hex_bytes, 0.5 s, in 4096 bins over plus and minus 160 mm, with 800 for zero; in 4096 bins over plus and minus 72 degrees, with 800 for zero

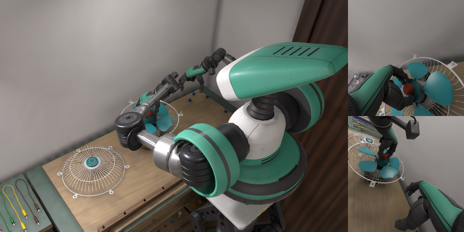R 120 926 1236, -1 100 -1, -98 -1 19, 76, tips 15 1 124, 24 92 125, 6 92 125, -10 40 66, -21 39 60. L -76 956 1096, 0 100 1, 94 0 -33, 36, tips 15 -21 124, 24 -72 125, 7 -72 125, -10 -41 65, -21 -40 59. Base. Camera 1159, 2 67 75, 100 -4 0

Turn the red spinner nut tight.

8008008008008008003318008008008008008008008008008008008008008008008037FB8068048007D6A428017E08007FA82080080081A800800800800800800800800800800
